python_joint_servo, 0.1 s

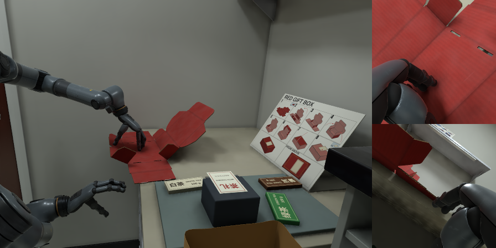R joints 34 15 -107 73 -59 -101 128, 436 49 791, 88 1 -47, 47 -1 88, 96, tips 17 -13 122, 29 105 124, 6 107 125, -18 107 121. L joints 16 76 -33 122 55 -63 40, 506 297 891, -22 2 -98, -97 14 22, 90, tips 17 6 124, 28 -99 126, 6 -103 124, -18 -105 121. Torso joints 670. Base. Camera 435 -699 1275, 30 91 -27, 95 -30 5
right.servo_j([0.600, 0.263, -1.868, 1.280, -1.027, -1.756, 2.241])
right.gripper.move(0.096)
right.move_thumb(0.017, -0.013, 0.122)
right.move_index(0.029, 0.105, 0.124)
right.move_middle(0.006, 0.107, 0.125)
right.move_ring(-0.018, 0.107, 0.121)
left.servo_j([0.279, 1.318, -0.574, 2.121, 0.954, -1.102, 0.701])
left.gripper.move(0.090)
left.move_thumb(0.017, 0.006, 0.124)
left.move_index(0.028, -0.099, 0.126)
left.move_middle(0.006, -0.103, 0.124)
left.move_ring(-0.018, -0.105, 0.121)
torso.move(0.670)
base.move(0.000, 0.000, 0.000)

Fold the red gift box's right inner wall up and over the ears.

right.servo_j([0.601, 0.260, -1.866, 1.276, -1.024, -1.752, 2.241])
right.move_index(0.029, 0.107, 0.124)
right.move_ring(-0.018, 0.108, 0.121)
left.servo_j([0.420, 1.249, -0.625, 1.995, 1.126, -1.262, 0.608])
left.gripper.move(0.093)
left.move_thumb(0.017, 0.009, 0.123)
left.move_index(0.028, -0.102, 0.124)
left.move_middle(0.006, -0.104, 0.124)
left.move_ring(-0.017, -0.105, 0.121)
